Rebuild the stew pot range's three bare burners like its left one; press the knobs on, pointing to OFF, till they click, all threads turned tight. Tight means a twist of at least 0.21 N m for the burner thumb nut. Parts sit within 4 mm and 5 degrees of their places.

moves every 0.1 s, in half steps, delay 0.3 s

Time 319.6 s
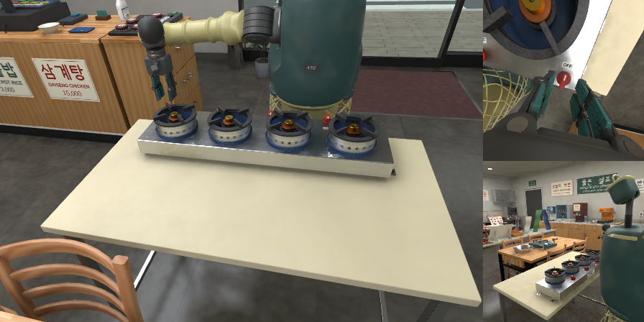C539 R420625515500600500403500524050e392606625

R498442484500500500500e489460471
R498458486e492460485
R501472490e495468491
R501484494e497484494
hold
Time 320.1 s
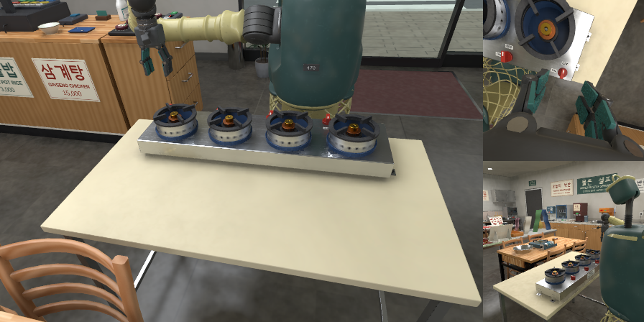C539 R419602512500600500403500524060e388597614

hold
hold
hold
hold
hold
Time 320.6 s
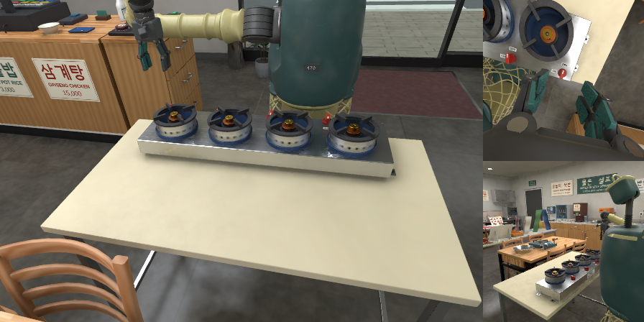C539 R419598511500600500403500524060e387593613

hold
hold
hold
hold
hold
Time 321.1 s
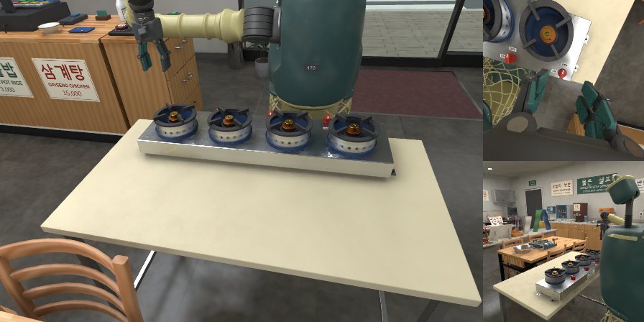C539 R419598511500600500403500524060e387593613

hold
hold
hold
hold
hold
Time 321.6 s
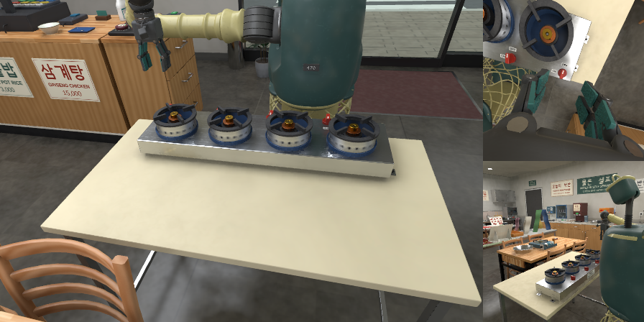C539 R419598511500600500403500524060e387593613

done
